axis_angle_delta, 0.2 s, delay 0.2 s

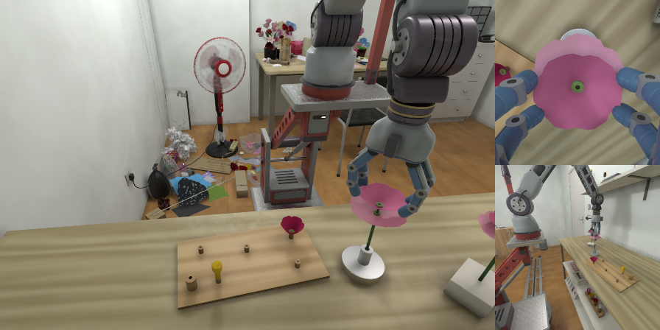R 699 -74 1008, 0 0 -100, 75 67 0, 68, tips 19 -42 147, 18 42 147, -18 41 147, -18 -41 147. Base. Camera 1062 -362 1327, -84 9 -54, 12 99 -1

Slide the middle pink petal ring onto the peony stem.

position: 0.1 0.0 -1.5; gripper: 6.5; thumb: 0.0 0.2 0.0; index: 0.0 -0.1 0.0; middle: 0.0 -0.2 0.0; ring: 0.0 0.1 0.0
base: 0.0 0.0 0.0
